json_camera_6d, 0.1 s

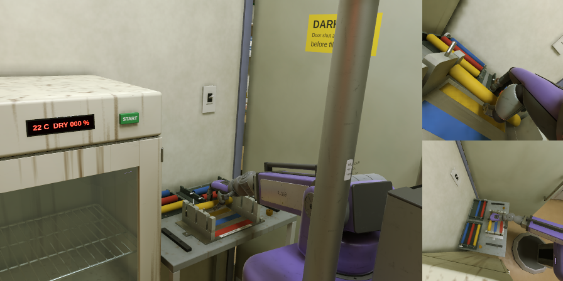R 5 240 1399, -29 79 54, -56 -59 58, 22, tips 16 27 122, 24 65 123, 6 65 123, -8 29 65, -17 31 57. Base. Camera 652, 5 -96 -26
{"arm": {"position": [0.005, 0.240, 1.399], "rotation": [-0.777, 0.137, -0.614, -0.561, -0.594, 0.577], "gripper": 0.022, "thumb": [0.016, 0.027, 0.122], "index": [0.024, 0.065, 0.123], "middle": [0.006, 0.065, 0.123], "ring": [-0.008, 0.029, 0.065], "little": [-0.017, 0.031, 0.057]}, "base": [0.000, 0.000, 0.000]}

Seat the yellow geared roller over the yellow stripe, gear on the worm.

{"arm": {"position": [0.005, 0.251, 1.402], "rotation": [-0.777, 0.138, -0.615, -0.562, -0.593, 0.577], "gripper": 0.008, "thumb": [0.018, 0.049, 0.114], "index": [0.022, 0.052, 0.120], "middle": [0.006, 0.056, 0.119], "ring": [-0.008, 0.029, 0.063], "little": [-0.016, 0.031, 0.057]}, "base": [0.000, 0.000, 0.000]}
